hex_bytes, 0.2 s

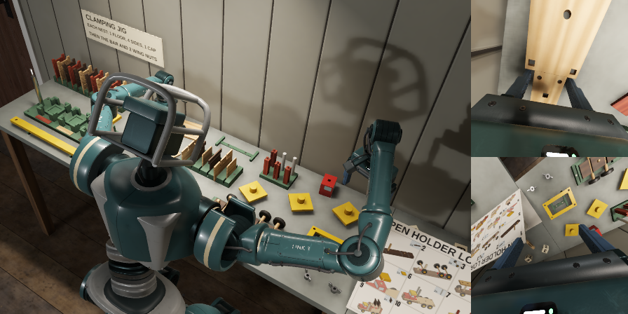R 379 865 800, 1 100 1, -65 0 76, 110. L -239 1170 1454, 0 100 0, -39 0 -92, 70. Base. Camera 1983, 3 68 73, 100 -4 0

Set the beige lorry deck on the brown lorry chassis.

8008008008008008000008008008008008008008DF800800800
